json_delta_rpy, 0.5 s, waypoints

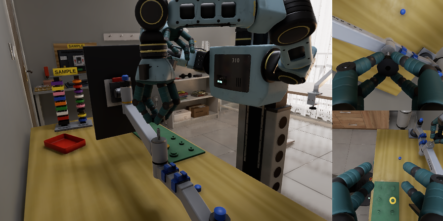R 379 35 1159, -3 65 -76, 100 4 0, 48, tips 19 -32 131, 19 32 131, -19 32 131, -19 -32 131. L 574 223 1027, 0 0 -100, -49 87 0, 9, tips 19 12 129, 19 -13 129, -19 -10 129, -19 12 129. Base. Camera 794 665 1180, -47 -84 -27, -87 49 -4

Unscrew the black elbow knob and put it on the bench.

{"right": {"position": {"x": 0.1, "y": 0.1, "z": -0.1}, "thumb": {"thumb_x": 0.0, "thumb_y": -0.1, "thumb_z": -0.7}, "index": {"index_x": 0.0, "index_y": 0.4, "index_z": 0.0}, "middle": {"middle_x": 0.0, "middle_y": 0.4, "middle_z": 0.0}, "ring": {"ring_x": 0.0, "ring_y": -0.4, "ring_z": 0.0}}, "left": {"position": {"x": -26.6, "y": -17.4, "z": -6.5}, "rotation": {"roll": 0.1, "pitch": 0.1, "yaw": -7.4}, "grip": 0.00, "thumb": {"thumb_x": -1.0, "thumb_y": -11.0, "thumb_z": -5.0}, "index": {"index_x": 0.0, "index_y": 21.0, "index_z": -11.0}, "middle": {"middle_x": 0.0, "middle_y": 19.0, "middle_z": -10.0}, "ring": {"ring_x": 0.0, "ring_y": -21.0, "ring_z": -11.0}}}
